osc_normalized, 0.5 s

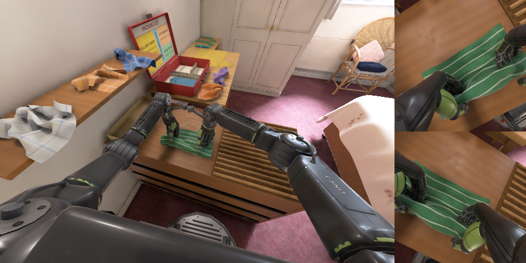R 481 92 736, -59 25 -77, 78 -8 -62, 46, tips 15 17 124, 21 77 125, 4 79 125, -12 78 122, -27 79 109. L 494 233 729, -72 -12 -68, -69 8 72, 27, tips 15 -26 124, 21 -67 125, 4 -68 125, -12 -78 122, -27 -65 109. Base. Head 12 50. Camera 99 17 1313, 63 13 -77, 21 -98 0

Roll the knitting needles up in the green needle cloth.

[-0.016, -0.004, 0.023, -0.045, -0.402, 0.001, -0.22, -0.001, -0.035, 0.000, 0.000, 0.035, 0.000, 0.000, 0.033, 0.000, 0.000, 0.035, 0.000, 0.001, 0.040, 0.000, 0.000, 0.000, 0.000, 0.000, 0.000, 0.000, 0.44, 0.000, 0.000, 0.000, 0.000, 0.000, 0.000, 0.000, 0.000, 0.000, 0.000, 0.000, 0.000, 0.000, 0.000, 0.000, 0.000, 0.000, 0.000, 0.000, 0.000]
